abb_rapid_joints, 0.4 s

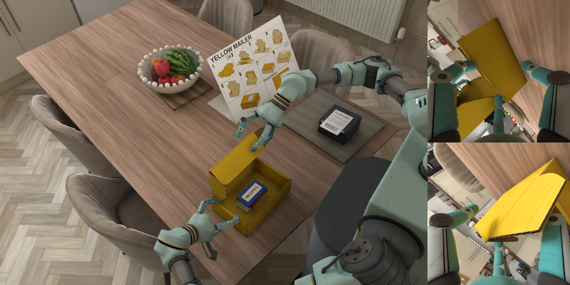R joints 65 48 -70 105 -99 56 24, 526 -85 190, 21 75 -63, -95 1 -30, 79, tips 0 -48 147, 42 24 146, -40 24 146. L joints 44 43 -56 79 -84 79 73, 484 141 63, -8 -86 -51, 5 51 -86, 88, tips 0 52 146, 45 -26 146, -45 -26 146. Torso joints 360. Base. Camera 59 574 1127, 46 -47 -75, -78 -61 -9
T_ROB_R: MoveAbsJ [65.4,47.5,-70.1,104.8,-99.3,56.4,24.3], vmax, fine, tool0;
T_ROB_R: g_MoveTo 79.4;
T_ROB_R: Set_thumb [0.0,-47.8,146.6];
T_ROB_R: Set_index [41.9,24.0,146.3];
T_ROB_R: Set_middle [-40.4,24.1,146.5];
T_ROB_L: MoveAbsJ [44.1,43.2,-56.2,79.1,-83.7,79.4,72.7], vmax, fine, tool0;
T_ROB_L: g_MoveTo 88.4;
T_ROB_L: Set_thumb [0.0,52.3,146.2];
T_ROB_L: Set_index [45.2,-26.0,146.4];
T_ROB_L: Set_middle [-45.2,-26.0,146.5];
Set_torso [360.5];
Set_base [0.0,0.0,0.0];

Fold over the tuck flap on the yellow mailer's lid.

T_ROB_R: MoveAbsJ [68.1,47.3,-67.5,99.0,-88.2,64.4,17.4], vmax, fine, tool0;
T_ROB_R: g_MoveTo 74.2;
T_ROB_R: Set_thumb [0.0,-48.0,146.6];
T_ROB_R: Set_index [42.6,23.5,146.2];
T_ROB_R: Set_middle [-32.9,22.2,145.8];
T_ROB_L: MoveAbsJ [43.7,42.9,-57.3,78.6,-85.5,78.5,73.0], vmax, fine, tool0;
T_ROB_L: g_MoveTo 73.1;
T_ROB_L: Set_index [41.0,-1.9,144.3];
T_ROB_L: Set_middle [-42.1,-7.8,145.4];
